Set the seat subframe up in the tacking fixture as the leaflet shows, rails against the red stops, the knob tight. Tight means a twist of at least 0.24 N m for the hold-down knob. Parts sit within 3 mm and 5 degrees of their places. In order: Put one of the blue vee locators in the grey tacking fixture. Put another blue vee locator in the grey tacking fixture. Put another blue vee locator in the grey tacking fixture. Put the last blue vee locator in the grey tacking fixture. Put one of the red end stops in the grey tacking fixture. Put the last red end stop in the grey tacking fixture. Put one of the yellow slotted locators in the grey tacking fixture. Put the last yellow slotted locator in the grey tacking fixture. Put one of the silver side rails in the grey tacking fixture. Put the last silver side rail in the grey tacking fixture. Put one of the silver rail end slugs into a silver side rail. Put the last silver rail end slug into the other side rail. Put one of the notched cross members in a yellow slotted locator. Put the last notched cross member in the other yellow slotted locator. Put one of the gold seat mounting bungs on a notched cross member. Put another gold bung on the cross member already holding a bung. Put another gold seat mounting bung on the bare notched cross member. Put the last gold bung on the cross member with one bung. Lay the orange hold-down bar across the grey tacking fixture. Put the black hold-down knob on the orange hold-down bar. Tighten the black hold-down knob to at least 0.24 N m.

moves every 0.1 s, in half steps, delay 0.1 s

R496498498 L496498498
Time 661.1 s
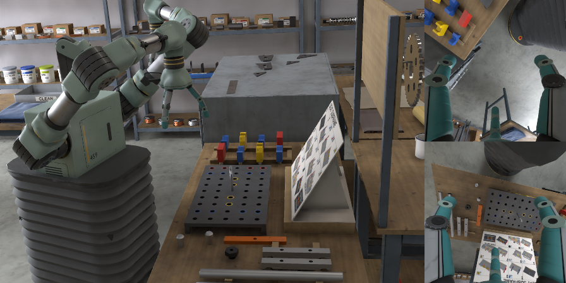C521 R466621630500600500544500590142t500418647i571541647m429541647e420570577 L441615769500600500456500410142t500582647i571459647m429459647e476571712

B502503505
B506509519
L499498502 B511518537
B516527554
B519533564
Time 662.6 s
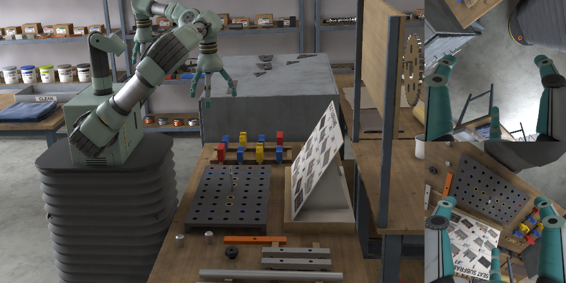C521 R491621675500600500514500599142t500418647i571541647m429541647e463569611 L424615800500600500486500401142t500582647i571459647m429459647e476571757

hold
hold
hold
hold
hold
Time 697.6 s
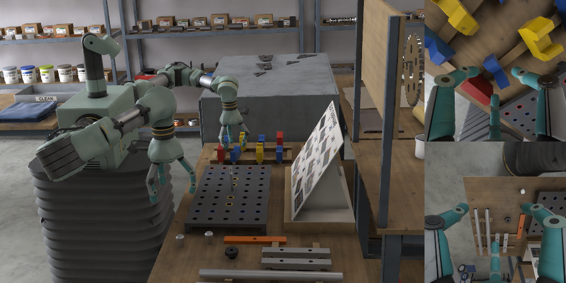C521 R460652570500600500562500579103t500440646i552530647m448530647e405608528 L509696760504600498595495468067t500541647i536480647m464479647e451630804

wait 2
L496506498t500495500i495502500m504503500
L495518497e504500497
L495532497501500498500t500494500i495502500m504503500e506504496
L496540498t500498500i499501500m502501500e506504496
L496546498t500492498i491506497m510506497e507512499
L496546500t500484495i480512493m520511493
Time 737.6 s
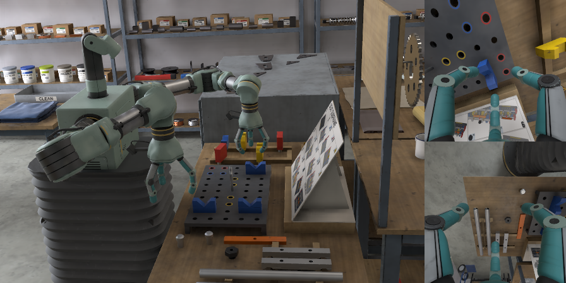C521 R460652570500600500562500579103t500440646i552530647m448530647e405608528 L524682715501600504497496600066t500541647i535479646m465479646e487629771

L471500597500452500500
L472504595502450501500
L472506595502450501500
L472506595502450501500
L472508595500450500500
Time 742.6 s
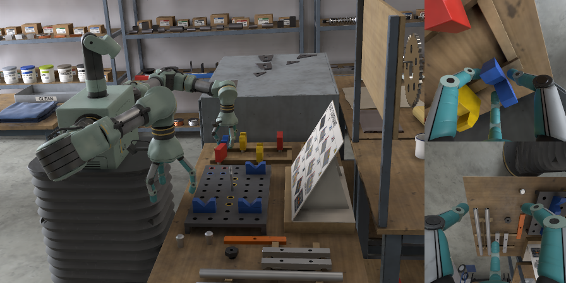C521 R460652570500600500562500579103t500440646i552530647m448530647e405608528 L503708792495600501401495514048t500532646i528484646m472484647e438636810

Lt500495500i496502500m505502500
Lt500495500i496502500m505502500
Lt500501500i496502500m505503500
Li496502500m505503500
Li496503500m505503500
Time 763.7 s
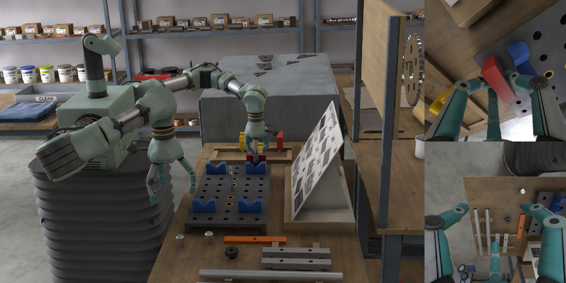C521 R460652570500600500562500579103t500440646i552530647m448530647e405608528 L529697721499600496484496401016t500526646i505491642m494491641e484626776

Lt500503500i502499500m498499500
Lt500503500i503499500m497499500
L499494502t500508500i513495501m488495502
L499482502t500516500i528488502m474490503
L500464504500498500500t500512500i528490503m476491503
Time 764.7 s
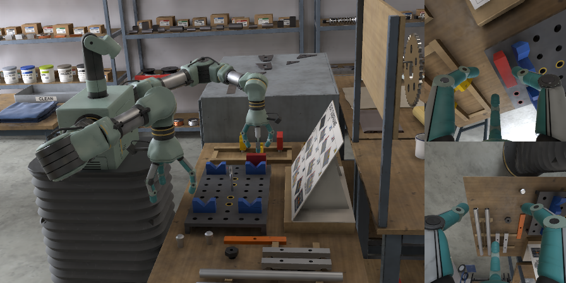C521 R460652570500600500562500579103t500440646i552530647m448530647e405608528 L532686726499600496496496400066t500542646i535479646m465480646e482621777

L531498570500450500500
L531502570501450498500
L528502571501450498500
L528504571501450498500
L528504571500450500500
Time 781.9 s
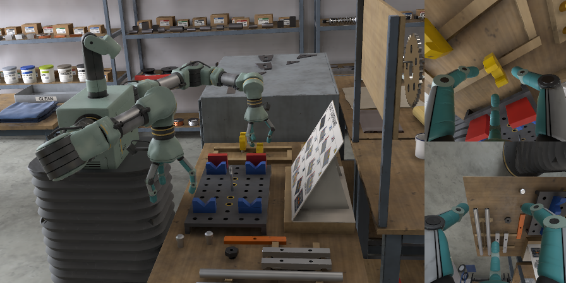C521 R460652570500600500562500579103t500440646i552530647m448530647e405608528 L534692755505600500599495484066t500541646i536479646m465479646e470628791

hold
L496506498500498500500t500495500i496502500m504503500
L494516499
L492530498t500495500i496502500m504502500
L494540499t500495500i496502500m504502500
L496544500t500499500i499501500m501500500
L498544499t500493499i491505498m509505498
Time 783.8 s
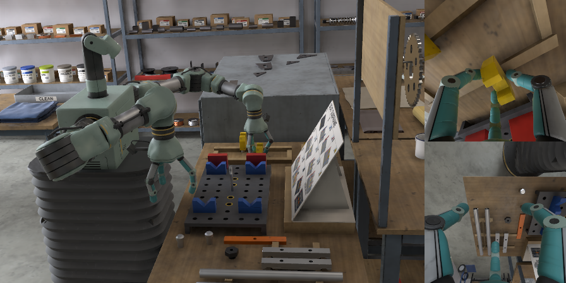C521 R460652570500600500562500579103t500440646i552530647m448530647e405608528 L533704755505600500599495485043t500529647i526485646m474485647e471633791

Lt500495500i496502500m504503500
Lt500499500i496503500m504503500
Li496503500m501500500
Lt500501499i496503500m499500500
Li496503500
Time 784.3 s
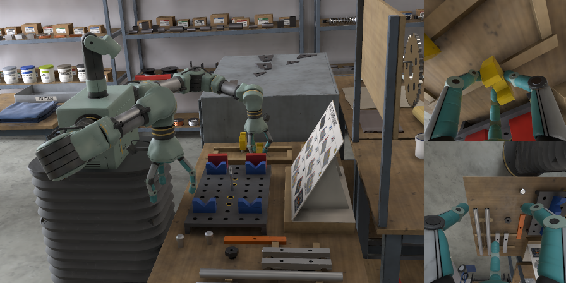C521 R460652570500600500562500579103t500440646i552530647m448530647e405608528 L533704755505600500599495485035t500527647i521487647m479487647e471633791

Li496503500
Li495504500
Lt500494498i493505496m508504497
Lt500483493i482512488m521512489
Lt500474487i473517479m530517481
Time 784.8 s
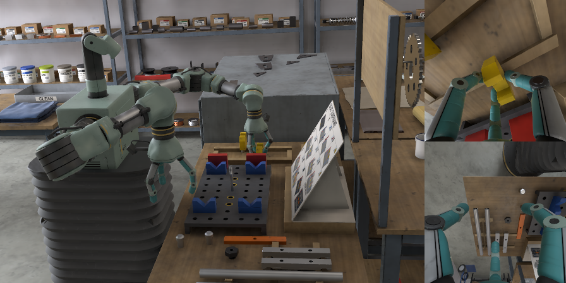C521 R460652570500600500562500579103t500440646i552530647m448530647e405608528 L533704755505600500599495485028t500527646i514490646m481488646e470633791

L498490499t500472485i475518480m524517482
L498478499t500472486i480518483m518516485
L498456499i482518484m517516486
L497430496
L493404488i482518483
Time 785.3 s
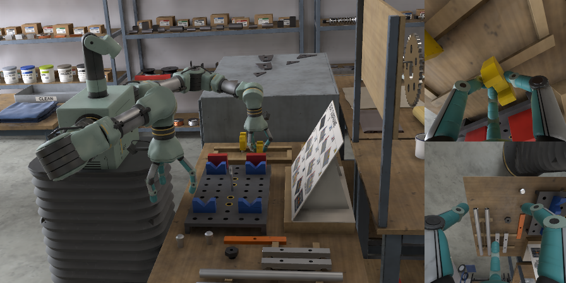C521 R460652570500600500562500579103t500440646i552530647m448530647e405608528 L533701755505600500599495485016t500525646i504490642m493490641e470632791

L487384476
L478378454
L467388431
L456410406
L447440388e529468467
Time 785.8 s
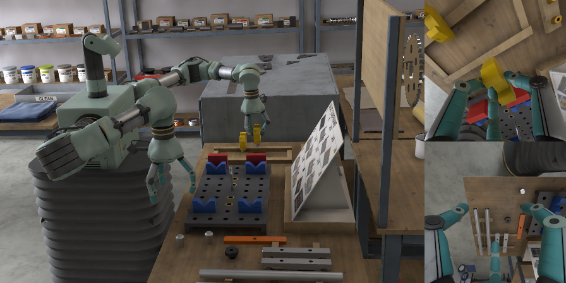C521 R460652570500600500562500579103t500440646i552530647m448530647e405608528 L530680747506600500599494485016t500525646i504490642m493490641e470623791

L443468378e537478460
L440490371
L440504371
L440512371
L440514371
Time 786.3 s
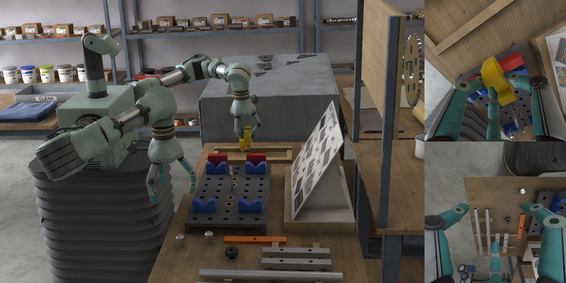C521 R460652570500600500562500579103t500440646i552530647m448530647e405608528 L520675725505600500599495485016t500525646i504490642m493490641e477619783

L440516371
L441524377i483519483
L447540388
L456554410
L469564439498498499500
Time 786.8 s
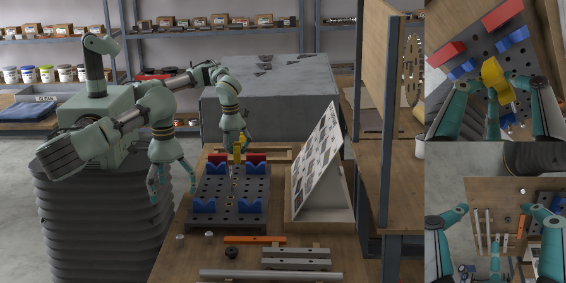C521 R460652570500600500562500579103t500440646i552530647m448530647e405608528 L508681697505600500599495485016t500525646i504490642m493490641e489622768

L481562466
L491548487
L495530496
hold
hold
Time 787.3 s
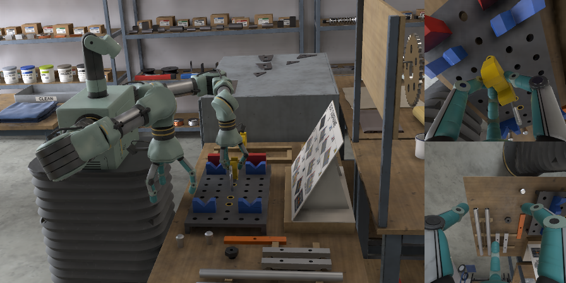C521 R460652570500600500562500579103t500440646i552530647m448530647e405608528 L505692691505600500599495486016t500525646i504490642m493490641e493630761

hold
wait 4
L496500503
L496504505498502499500i483520482
L496508505
L496510505
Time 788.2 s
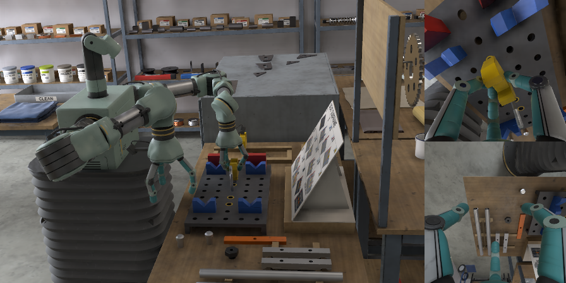C521 R460652570500600500562500579103t500440646i552530647m448530647e405608528 L504693691506600499599494486016t500525646i504490642m493491641e493631761

L496510505
L496512503
L496510503
L497510501
L499510502i482518483
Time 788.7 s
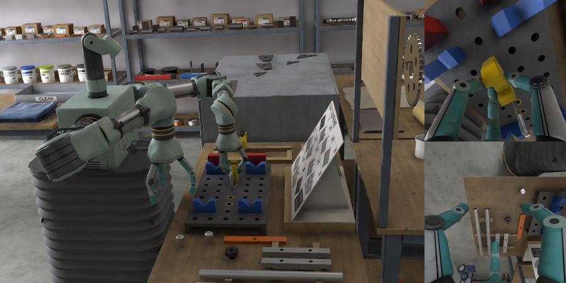C521 R460652570500600500562500579103t500440646i552530647m448530647e405608528 L504696691506600499599494485016t500525646i504490642m493490641e492633762

L501512503
L501510503
L499506502
L499506502
hold
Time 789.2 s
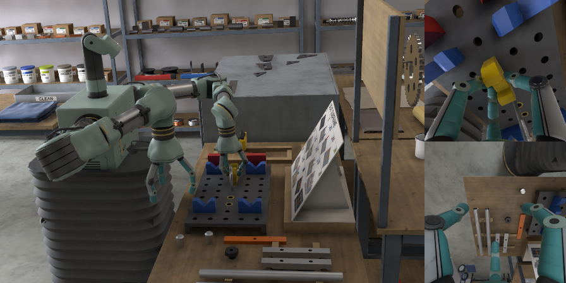C521 R460652570500600500562500579103t500440646i552530647m448530647e405608528 L504698691505600499599494485016t500525646i504490642m494490641e492634762

hold
L499500502
hold
hold
hold
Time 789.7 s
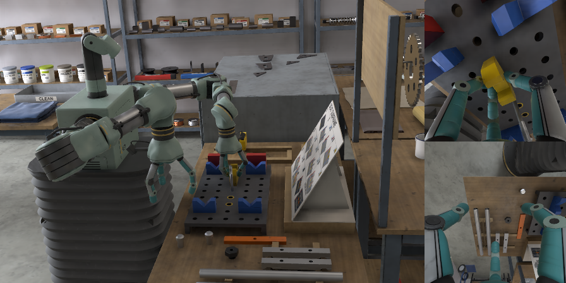C521 R460652570500600500562500579103t500440646i552530647m448530647e405608528 L504699691506600499599494485016t500525646i504490642m493490641e492635762

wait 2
Lt500484494i489510492m510509493
Lt500499500i499501500m501501500
Lt500501500i501499500m499499500
L499498502t500502500i502499500m498499500
L499498502t500503500i503499500m497499500
L499494502t500507500i511496502m489496502
L499480502t500516500i527489503m476490504
L498462504t500513500i529490503m474491504
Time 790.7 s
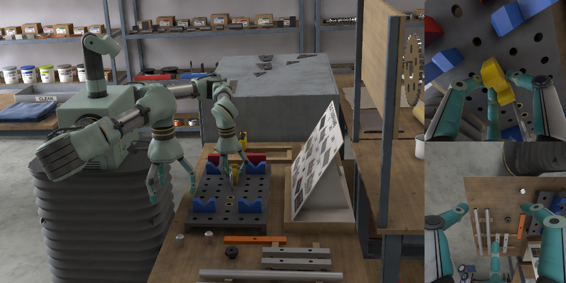C521 R460652570500600500562500579103t500440646i552530647m448530647e405608528 L504698691506600499599494485031t500532646i512486644m486486643e492635762

L498430513t500506500i519495502m483495502
L501402525i507499501
L505386549
L509388578
L514414606
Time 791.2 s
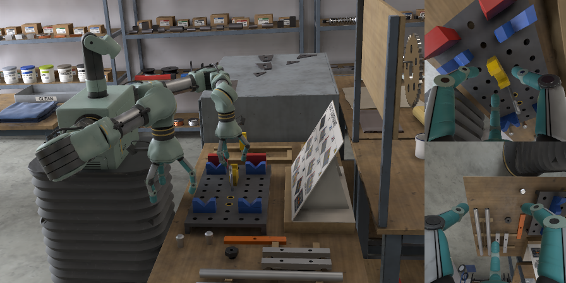C521 R460652570500600500562500579103t500440646i552530647m448530647e405608528 L505683696506600499599494485066t500542646i535479646m465479646e491626765

L517446628i501500500m500500501
L519480642
L521504647
L521520647
L519526646
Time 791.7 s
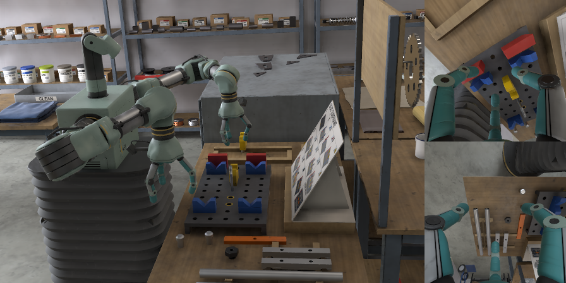C521 R460652570500600500562500579103t500440646i552530647m448530647e405608528 L508675719506600498599494485067t500542646i536479646m464479647e477620784

L519528646502500501500
L517530646
L519530646
L520530645
L520530645
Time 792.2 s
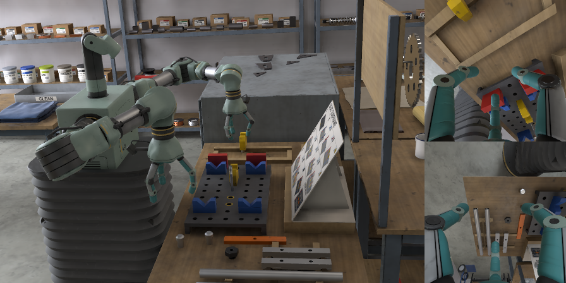C521 R460652570500600500562500579103t500440646i552530647m448530647e405608528 L513681748505600499599495485067t500542646i536479646m464479647e460625799

L520530645
L519528642500500500500
L517526637
L514526620
L511526598
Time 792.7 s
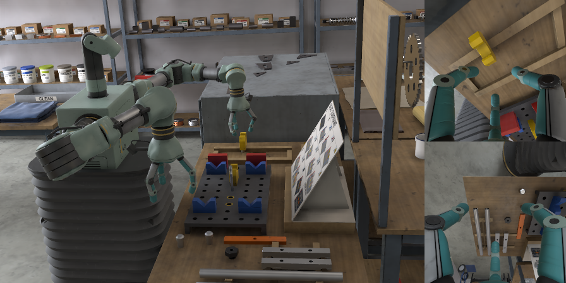C521 R460652570500600500562500579103t500440646i552530647m448530647e405608528 L518688780505600498599495485067t500542646i536479646m464479647e449628805

L507526563
L503524535
hold
hold
hold
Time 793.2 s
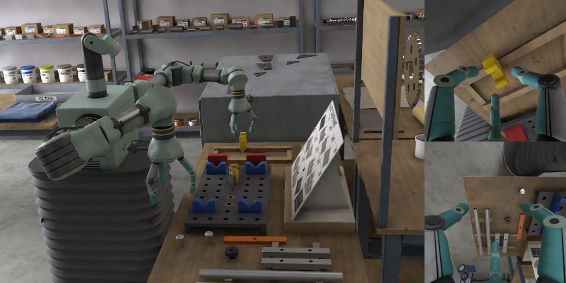C521 R460652570500600500562500579103t500440646i552530647m448530647e405608528 L519693790505600499599495485067t500542646i536479646m464479647e447630806

L498498499
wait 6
L497496496
hold
hold
L498496499
hold
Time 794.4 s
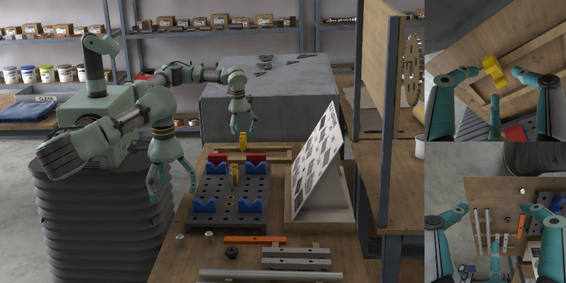C521 R460652570500600500562500579103t500440646i552530647m448530647e405608528 L519693790505600499599495485067t500542646i536479646m464479647e447630806

hold
L496504498500498500500t500495500i496503500m505503500
L493514497
L493526497503496499500t500495500i496502500m505503500
L492536498t500495500i496502500m504502500
Re502498501 L496540500t500497499i495502499m505503498e505504498
L496540500500500500500t500488497i485509495m515509494
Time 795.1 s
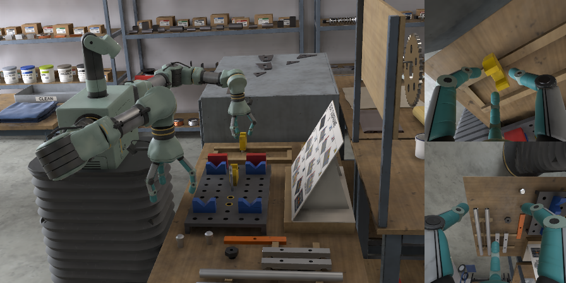C521 R460652570500600500562500579103t500440646i552530647m448530647e405608528 L519697790505600500599495487055t500535646i531482647m470483647e447631806

L498532499t500497499i497502499m504502499
L498524499t500502501i503499501m496498502
Lm491495504
Lm494497502
Li501499501m498499500
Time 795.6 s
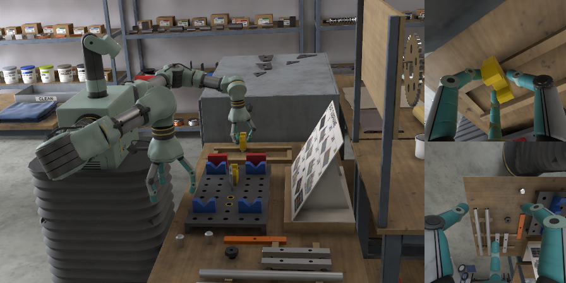C521 R460652570500600500562500579103t500440646i552530647m448530647e405608528 L518703790505600500599495487047t500532646i528484646m473484646e448632806

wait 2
Lt500496500i496502500m504503500
hold
Lt500496500i496503500m504502500
Lt500496500i496503500m505502500
Lt500496500i496502500m505502500
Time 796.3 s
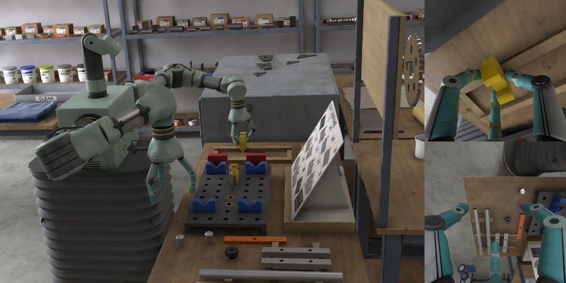C521 R460652570500600500562500579103t500440646i552530647m448530647e405608528 L518704790505600500599495487042t500529646i525485647m475486647e448632806

Lt500496500i495502500m504503500
Lt500501500i495502500m504503500
Li496503500m505503500
Li500501500m505503500
Lm505504500
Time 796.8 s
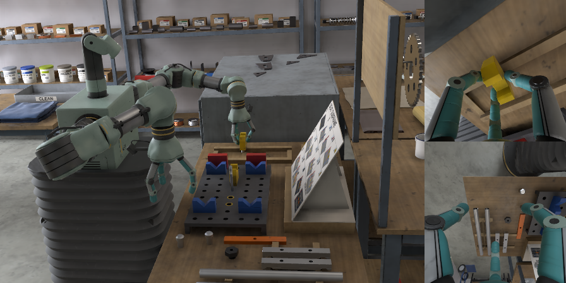C521 R460652570500600500562500579103t500440646i552530647m448530647e405608528 L518704790505600500599495487033t500528647i519488647m480488647e448632806

Lm505504499
Lt500499500i498502500m502502499
Lt500488496i485509493m513509492
Lt500478491i474515484m524515483
Lt500472485i470518477m529519476
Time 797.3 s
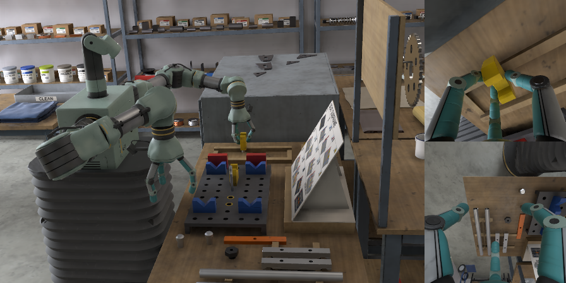C521 R460652570500600500562500579103t500440646i552530647m448530647e405608528 L518704790505600500599495487026t500527646i517490646m486490646e448632806

Lt500471485i482516485m520518483
L498490499t500472486i480516483m521518481
L498476499
L496454494
L497430483m521518481
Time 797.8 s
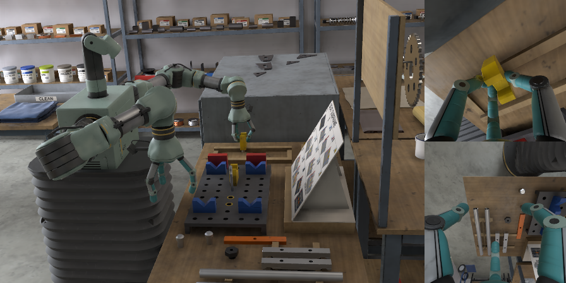C521 R460652570500600500562500579103t500440646i552530647m448530647e405608528 L518703790505600500599495487015t500526646i506491642m495491642e448632806

L492414456
L488410423
L483418392
L481426373
L480430366
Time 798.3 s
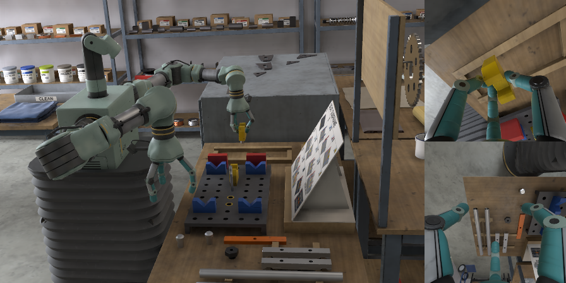C521 R460652570500600500562500579103t500440646i552530647m448530647e405608528 L517689780505600500599495487015t500526646i506491642m495491642e448628806

L478434365
L478436365e557466465
L478440365e565464456
L479440364e572462448
L478442361e575462441
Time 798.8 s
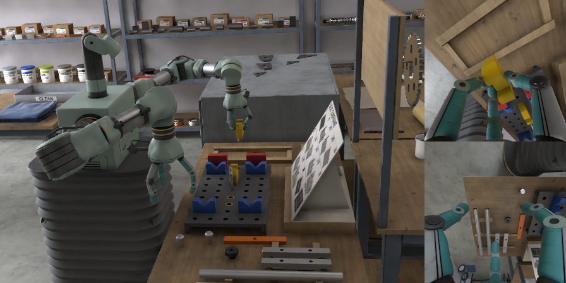C521 R460652570500600500562500579103t500440646i552530647m448530647e405608528 L513676753505600500599495487015t500526646i506491642m495491642e458623800

L478446361
L476450360
L476452360500502500500
L477456358
L477460358
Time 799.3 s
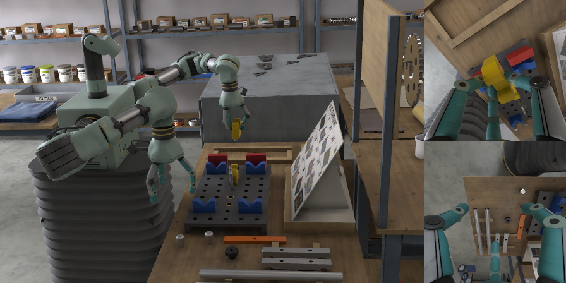C521 R460652570500600500562500579103t500440646i552530647m448530647e405608528 L509666725505600500599495486015t500526646i506491642m495491642e473616787

L478464356
L478466356
L478470356
L476476356
L476484356
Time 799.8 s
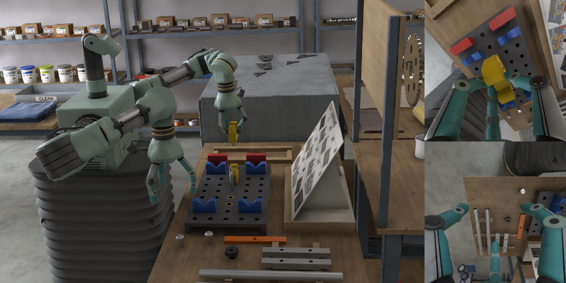C521 R460652570500600500562500579103t500440646i552530647m448530647e405608528 L505659696505600500599495486015t500526646i506491642m495491642e488610764

L477500358
L477522363
L478552374
L480580393498502499500
L486604418
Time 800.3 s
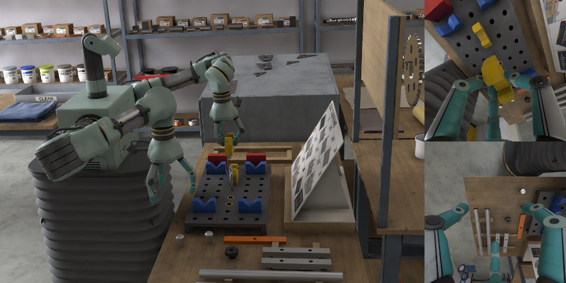C521 R460652569500600500562500579103t500440646i552530647m448530647e405608528 L501661667505600500599495486015t500526646i506491642m495491642e497610737

L489620444
L492616465
L493600481
L495578491
L497558496
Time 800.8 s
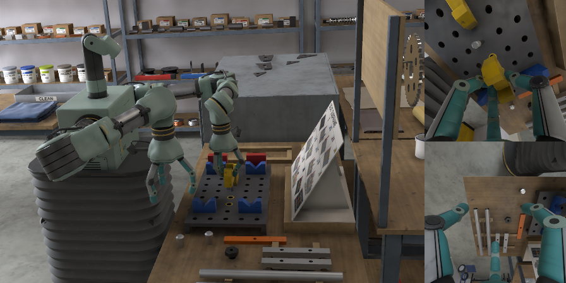C521 R460652570500600500562500579103t500440646i552530647m448530647e405608528 L499684655505600500599495485015t500526646i506491642m495491642e501625725

L497538501
L497518501
hold
hold
hold
